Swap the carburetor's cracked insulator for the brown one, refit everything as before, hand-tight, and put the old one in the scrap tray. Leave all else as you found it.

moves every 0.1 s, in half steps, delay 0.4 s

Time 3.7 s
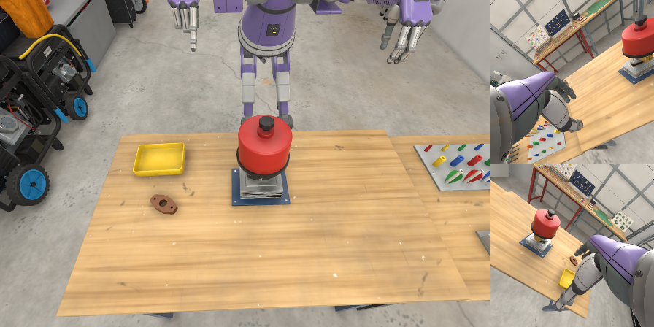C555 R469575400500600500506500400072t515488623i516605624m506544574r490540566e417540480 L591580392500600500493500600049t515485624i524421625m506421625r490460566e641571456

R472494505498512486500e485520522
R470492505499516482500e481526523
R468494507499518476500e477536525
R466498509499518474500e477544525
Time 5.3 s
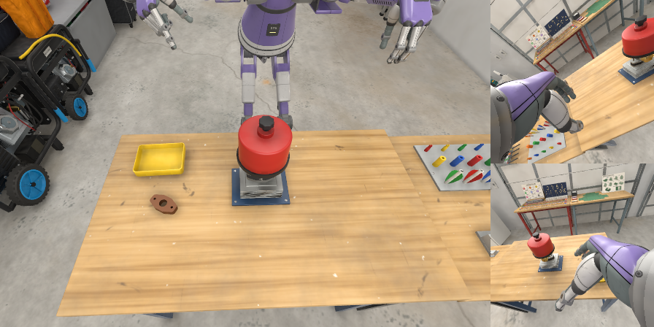C555 R461574402565576494478512403072t515488623i515605624m506544574r490540566e406575486 L591580392500600500493500600050t515486624i524421625m506421625r490460566e641571456

R604484489506476488500e543514407
R606488491506476500500e549498405
R606490493504476510500e553480410
R606494495499478520500e557466416
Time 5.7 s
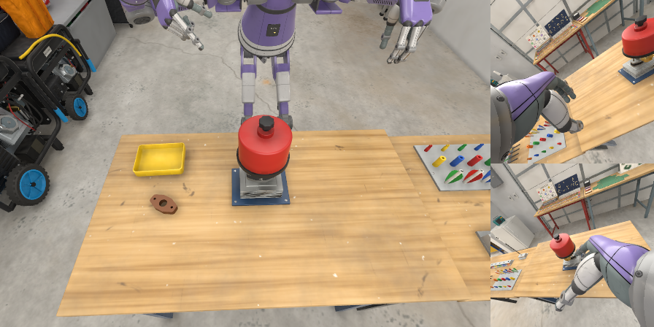C555 R478571399580559506492521403072t515488623i515605624m506544574r490540566e409586472 L591580392500600500493500600050t515486624i524421625m506421625r490460566e641570456

R600498499495480528500e560454422
R594500501491482534500e564442430
R588502503489484538500e564434440
R578500504487488540500e561426452
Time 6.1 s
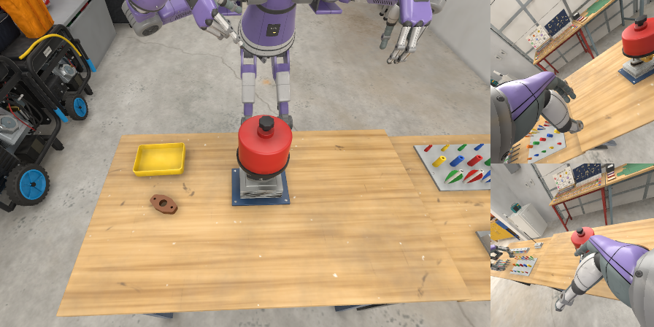C555 R499569398577560522508525404072t515488623i515605624m506544574r490540566e419586453 L591580392500600500493500600050t515486624i524421625m506421625r490460566e641570456

R568502506485492542500e561422464
R558498506483494542500e561424472
R546498505483496540500e559424482
R536496503481498535500e550430491
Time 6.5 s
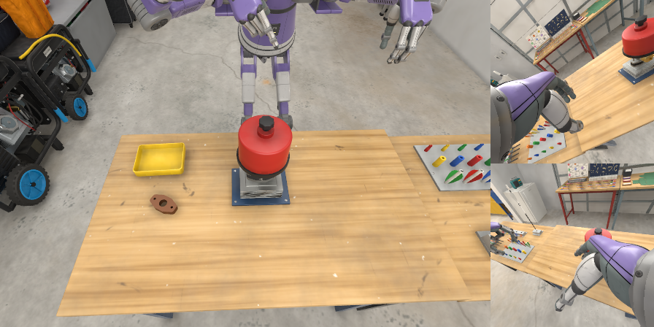C555 R516569398559576527514523404072t515488623i515605624m506544574r490540566e432575438 L591580392500600500493500600050t515486624i524421625m506421625r490460566e641570456

R528496501481502533500e546436497
R520494499483502532500e544442501
R516492498483502528500e538448505
R510492498485504524500e532458505
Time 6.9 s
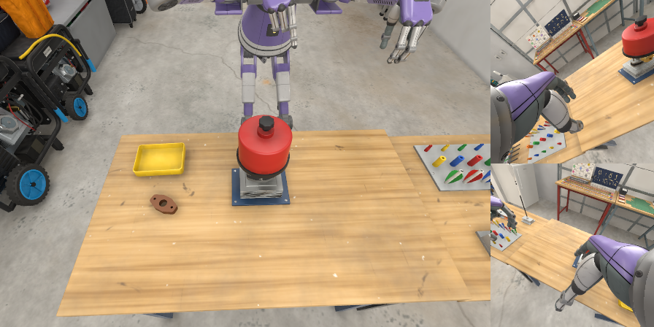C555 R528570399530594518513515402072t515488623i515605624m506544574r490540566e444560432 L591580392500600500493500600050t515486624i524421625m506421625r490460566e641570456

R506494498487504518500e526464507
R504496498492502514500
R504496498494502510500
hold
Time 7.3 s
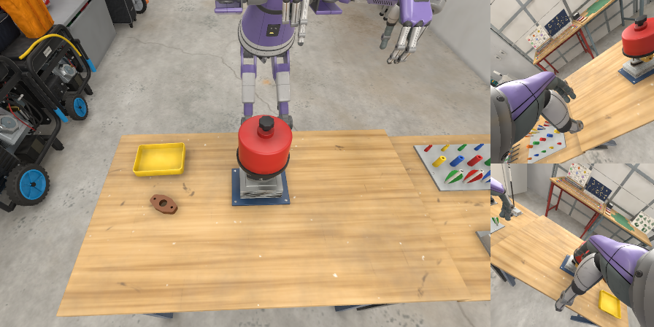C555 R531569399509599506509505401072t515488623i515605624m506544574r490540566e453547432 L591580392500600500493500600050t515486624i524421625m506421625r490460566e641570456

hold
hold
B502498500
B510493499
